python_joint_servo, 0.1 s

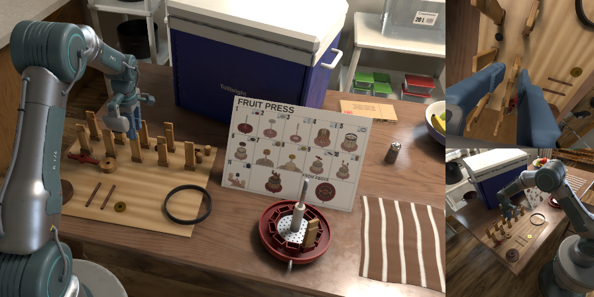R joints 2 38 91 0 50 -86, 630 -22 901, 0 0 -100, -99 11 0, 28. Torso joints 143. Base. Camera -299 -365 1706, 74 4 -67, 7 -100 2
arm.servo_j([0.037, 0.671, 1.596, 0.005, 0.869, -1.502])
arm.gripper.move(0.028)
torso.move(0.143)
base.move(0.000, 0.000, 0.000)

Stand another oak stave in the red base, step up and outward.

arm.servo_j([0.034, 0.709, 1.606, -0.001, 0.821, -1.500])
